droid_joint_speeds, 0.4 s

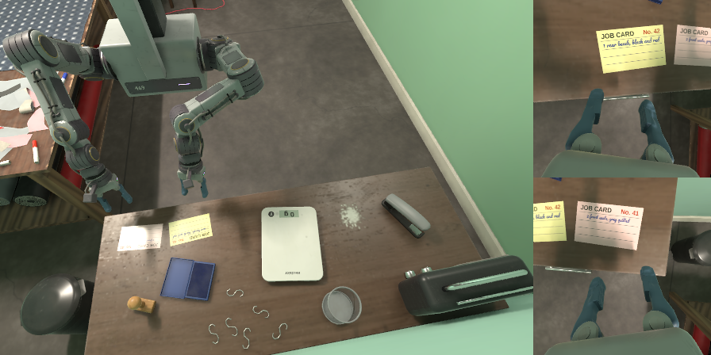R joints 139 1 13 99 4 -18 -16, 491 -141 76, 37 14 -92, 36 -93 0, 50. L joints 111 22 71 93 66 0 -33, 479 98 76, 38 -10 -92, -24 -97 0, 50. Torso joints 483. Base. Camera 895 294 838, -50 4 -86, 11 99 -1

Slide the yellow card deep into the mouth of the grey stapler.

[-0.51, -0.14, 0.03, -0.70, 0.00, 0.03, 0.04, 0.31, -0.27, -0.36, -0.21, -0.88, -0.46, -0.01, -0.41, 0.31, 0.000, 0.000, 0.000, 0.000]
